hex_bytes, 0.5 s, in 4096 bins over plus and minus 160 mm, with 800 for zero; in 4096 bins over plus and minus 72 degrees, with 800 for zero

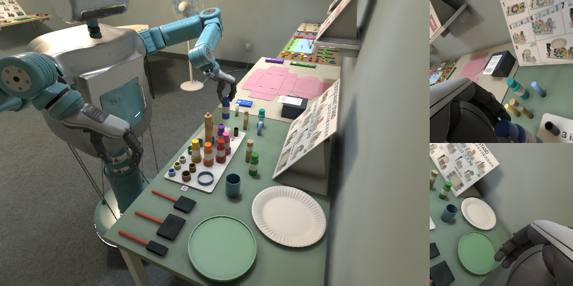R -211 345 398, 0 100 0, 100 0 -7, 41, tips 15 19 124, 21 75 126, 4 75 125. L 43 467 914, 0 100 0, -84 0 -55, 20, tips 15 -29 124, 21 -64 125, 4 -64 125. Base. Camera 1419, -1 61 79, 100 1 0

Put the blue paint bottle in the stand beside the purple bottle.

80080080080080080092D80080080080080080080080080088FC30A088088097BFF0F800800800800800800800800800800800800
